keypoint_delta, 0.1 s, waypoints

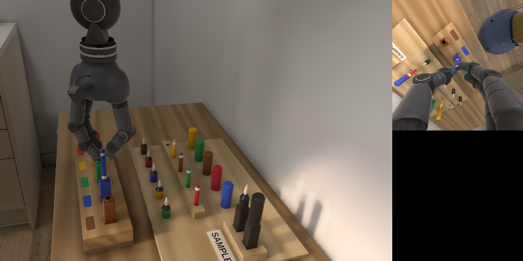R -157 356 568, -1 100 0, -94 -1 33, 8, tips 0 -12 177, 15 10 178, -15 26 178. Camera 517, 3 47 88, 100 -6 0

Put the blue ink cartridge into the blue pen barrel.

R500521500492500503508501497t500504498i500492497m500501500
